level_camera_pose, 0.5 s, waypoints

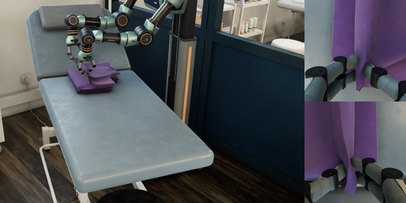R -432 794 2208, 11 97 -24, -91 0 -41, 3, tips 0 -19 144, 12 0 146, -12 2 146. L -340 794 2007, -11 96 24, 91 0 42, 2, tips 0 18 144, 12 -1 146, -12 -2 145. Base. Camera 913, 2 43 90, 100 -5 0
R392699802511597476409500459003t500500500i500500500m500500500 L415699752489596524591500542002t500500500i500500500m500500500 B500500500

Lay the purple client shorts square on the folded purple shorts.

R389705801511597476409500459001t500529486i500476485m500477487 L413705750489596524591500542000t500471484i500524486m500521487
